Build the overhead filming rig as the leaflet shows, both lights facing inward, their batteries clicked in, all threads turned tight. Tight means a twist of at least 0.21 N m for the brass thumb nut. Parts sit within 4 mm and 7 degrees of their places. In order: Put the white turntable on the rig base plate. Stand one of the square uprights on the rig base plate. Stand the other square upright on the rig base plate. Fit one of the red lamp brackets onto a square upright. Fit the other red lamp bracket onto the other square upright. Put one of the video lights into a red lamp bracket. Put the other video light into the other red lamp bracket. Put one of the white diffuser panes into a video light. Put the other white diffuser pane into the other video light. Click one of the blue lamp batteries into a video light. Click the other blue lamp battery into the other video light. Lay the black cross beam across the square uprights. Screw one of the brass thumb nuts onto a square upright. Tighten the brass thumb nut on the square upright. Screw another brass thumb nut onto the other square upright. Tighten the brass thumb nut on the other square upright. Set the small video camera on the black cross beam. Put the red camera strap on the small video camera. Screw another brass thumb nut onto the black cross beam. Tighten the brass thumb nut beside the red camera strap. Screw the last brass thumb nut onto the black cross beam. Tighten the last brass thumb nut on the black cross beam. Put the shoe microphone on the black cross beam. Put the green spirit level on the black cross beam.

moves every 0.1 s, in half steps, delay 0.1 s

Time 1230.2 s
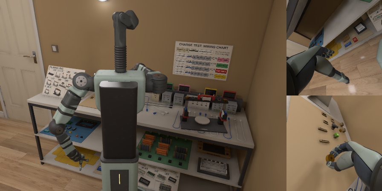C524 R447691660500600500459500591021t512523604i520557605m505557605r492536547e494600595 L390772544500600500504500400081t513510603i518411604m503410605r489410602e379660498

hold
R521480489500496500500
R542462481500492500500
R570444472500486500500t502514496i498492498
R591436464500480500500t502513497
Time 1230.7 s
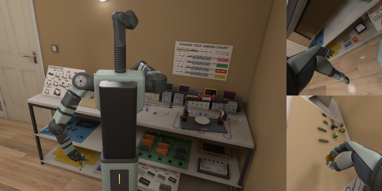C524 R450688659500600500457500590021t512523604i520557605m505557605r492536547e498594596 L390772545501600500504500400081t513510603i518411604m503410605r489410602e379660498

R606434459500474500500t503514496
R613438455500472500500t503517495i499491497m500492496
R616444455500470500500t502519494i499490497m500491496
R616448455500470500500t502520493
R619454455499468499500
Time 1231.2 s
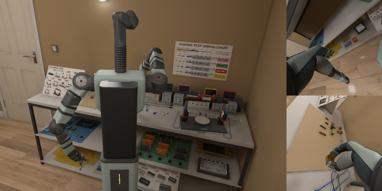C524 R477672649500600501438499578021t513523604i519556605m505556604r492536547e523570594 L390772545500600500504500400081t513510603i518411604m503410605r489410602e379660498

R621458454499468499500
R621460454500466500500e600472454
R621460454500466500500
R624462454500466500500
R624464454499464499500
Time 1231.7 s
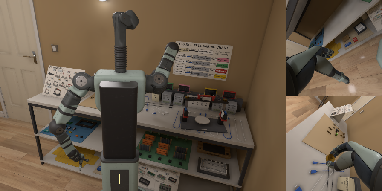C524 R508661637500600501418499557020t513523604i520556605m505556604r492536547e548559582 L390772545500600500504500400081t513510603i518411604m503410605r489410602e379660498

R621464454499462499500
R623462456499462499500
R623462456500462500500
R623460456500462500500
R621460454500462497500
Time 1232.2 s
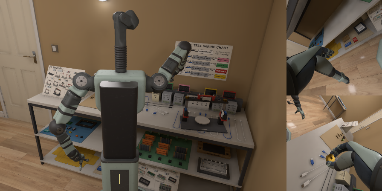C524 R539651626499600501404498527020t513523604i520556605m505556604r492536547e564556569 L390772545500600500504500400081t513510603i518411604m503410605r489410602e379660498

R621458454500460497500
R621458454499460499500
R621458454499458499500
R623458453500458497500
R623458453500456497500
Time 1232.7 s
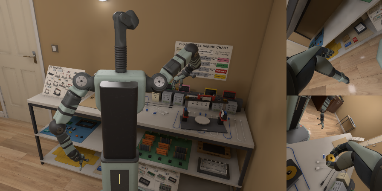C524 R570640614498600502400498492020t513523604i520556605m505556604r492536547e572559561 L390772545500600500504500400081t513510603i518411604m503410605r489410602e379660498

R619464455499456499500
R612474456499458499500
R595486463499464499500
R575500469498472496500
R553512478498484496500
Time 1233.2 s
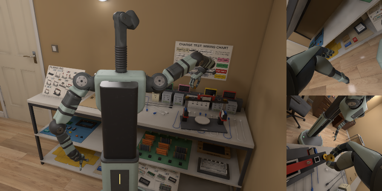C524 R601633603497600501411498454020t513523604i520556605m505556604r492536547e582573560 L390772545500600500504500400081t513510603i518411604m503410605r489410602e379660498

R535518483
R518520489499498499500t500513496i499493498m501495498
R508520494
R503514497
hold
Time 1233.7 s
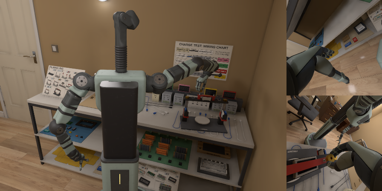C524 R609638600498600500414498449021t512523604i520556605m506557605r492536547e583579562 L390772545500600500504500400081t513510603i518411604m503410605r489410602e379660498

hold
hold
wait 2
R494496497t503513496
hold
R494498497
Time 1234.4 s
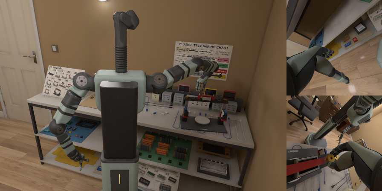C524 R609639600498600500414499449021t512523604i520556605m506557605r492536547e583579562 L390772545500600500504500400081t513510603i518411604m503410605r489410602e379660498

hold
hold
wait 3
R499504499499500499500
R497512500497500497500
R497514500
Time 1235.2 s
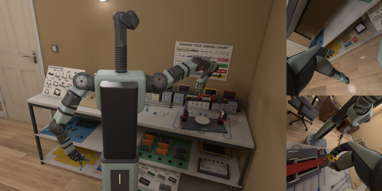C524 R608639600499600500414499449021t513523604i520556605m506557605r492536547e583579562 L390772545500600500504500400081t513510603i518411604m503410605r489410602e379660498

R496512499
R497512497
R498512496
hold
hold
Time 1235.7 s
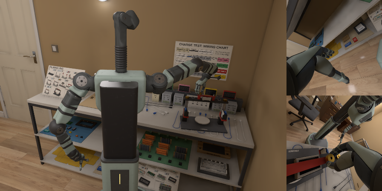C524 R608643600500600499414499449021t513523604i520556605m506557605r492536547e583581563 L390772545500600500504500400081t513510603i518411604m503410605r489410602e379660498

hold
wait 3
R497498497501516499500
R497498497503536500500
R497498497503568500500
R497498497501598501500e517464437
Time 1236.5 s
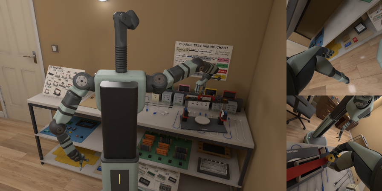C524 R608643601500600500408500460021t512523604i520556605m506557604r492536547e584580561 L390772545500600500504500400081t513510603i518411604m503410605r489410602e379660498

R497498497501612501500t503514497m499494499
R497496497501614501500t503515496i498492498
R496498499500614500500t504518495m499493498
R497498500499614501500t504520493i498491497m500492497
R497498500499614501500t504521493m500492497e460428484
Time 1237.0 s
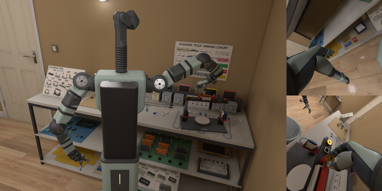C524 R608644601500600500416500554021t512522604i519556605m505556605r492536547e586566542 L390772545500600500504500400081t513510603i518411604m503410605r489410602e379660498

R497498500501616501500e437422524
R497498500501614501500e420426560
R496498502500614500500e404438591
R497498503500614500500e400452590
R497498503500614500500
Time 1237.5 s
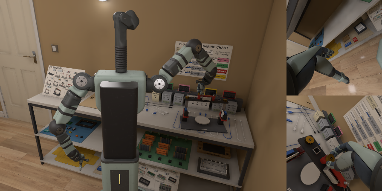C524 R608644600499600500505500600021t513523604i519556605m506556605r492536547e569548550 L390772545500600500504500400081t513510603i518411604m503410605r489410602e379660498

R496498502500614500500
R497498500499612501500
R497498500499612501500
R497500503500614500500
R497500503500616500500
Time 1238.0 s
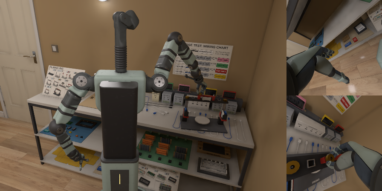C524 R608643600499600500589501546021t513523604i519556605m506556605r492536547e544543568 L390772545500600500504500400081t513510603i518411604m503410605r489410602e379660498

R499498501499616501500
R499500501499616501500
R499500501499616501500
R499498501499616501500
R500500500499616501500t502520494i499490497
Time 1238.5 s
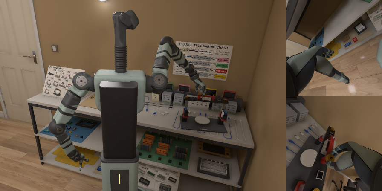C524 R608643600500600501584500445021t513523604i519556605m506556605r492536547e537553581 L390772545500600500504500400081t513510603i518411604m503410605r489410602e379660498

R500500500500616503500
R499498499500614503500
R499498499500616503500
R497500500500616503500
R497498500502616504500e577566482
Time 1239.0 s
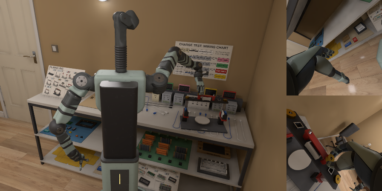C524 R608643600501600500494500400021t512523604i519556605m506556605r492536547e553570586 L390772545500600500504500400081t513510603i518411604m503410605r489410602e379660498

R497498497502608504500
R497498497500568503500
R496498499500526500500
hold
R496498499501500501500t503514496i499493499m500494498
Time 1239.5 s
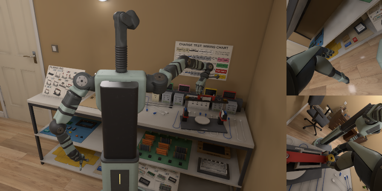C524 R608644600500600500429500430021t512523604i519556605m506557605r492536547e566581582 L390772545500600500504500400081t513510603i518411604m503410605r489410602e379660498

Rt503516495i499492498m500493498
R497498497501498501500t502513496i499493498m500494498
R497498497500492500500t500504499i500498499m500498499
R497498497500478500500t499500500i500501500m499500500
R499494499501440499500t499500500m500501500
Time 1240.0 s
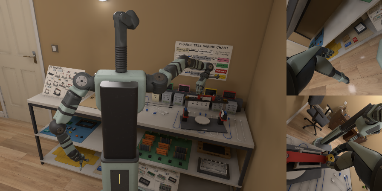C524 R608644601499600500430500428022t513522604i519557605m506557605r492536547e566581582 L390772545500600500504500400081t513510603i518411604m503410605r489410602e379660498

R497490500501404499500t499500500i500501500m500501500
R496488499500384497500t500499500i500501500m500501500
R496488499500382497500t500498500i500502500m500503500
R497490497501382499500t500497500
R500494497501382499500t500498500m500501500e419430490
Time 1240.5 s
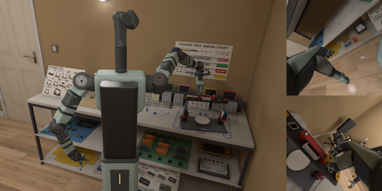C524 R608642601500600500505500400026t513520605i519559605m505559605r492536547e551567586 L390772545500600500504500400081t513510603i518411604m503410605r489410602e379660498

R500496497500382497500t500498500i500501500r500499503
R499498499501382499500t500499500r500499504
R500498500501382499500r500499504
R501498499501382499500r500499505
R501498499501382499500r500499504
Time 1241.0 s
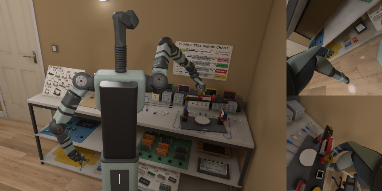C524 R608641601499600500595501468030t512518605i519561605m505560605r492535551e533549579 L390772545500600500504500400081t513510603i518411604m503410605r489410602e379660498

R501500499501382499500r500499503
R501500499503384497500r500500502
R503498497503386497500
R503498497501386499500
R504500498500384500500
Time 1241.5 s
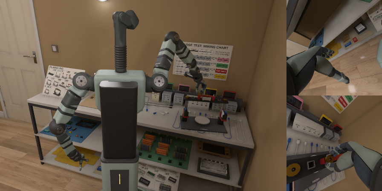C524 R607641601500600500580500560030t512518605i519561605m505560605r492534555e545542567 L390772545500600500504500400081t513510603i518411604m503410605r489410602e379660498

R503500500501380499500
R501500499501380499500e587552477
R500498497501380499500
R500500497500380500500
R499500499500380500500
